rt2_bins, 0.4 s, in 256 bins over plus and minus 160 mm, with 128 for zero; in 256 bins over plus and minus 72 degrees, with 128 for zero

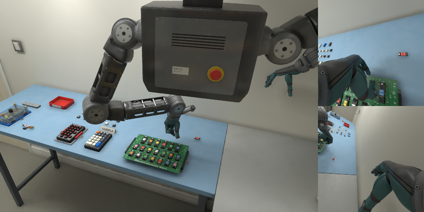R 352 -381 308, 1 -1 -100, 64 77 0, 96, tips 15 -12 123, 21 106 124, 4 106 125, -13 107 122. L 174 81 59, -34 -20 -92, -79 -47 39, 12, tips 18 -28 106, 18 -66 107, 6 -44 74, -10 -40 66. Base. Camera -736 -37 803, 83 19 -52, 23 -97 1

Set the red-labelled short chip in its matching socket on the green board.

0 128 128 128 128 128 128 0 128 128 128 128 128 128 128 128 128 128 128 128 177 70 119 138 108 84 221 128 128 128 128 128 128 128 128 128 128 128 128 128 128 128
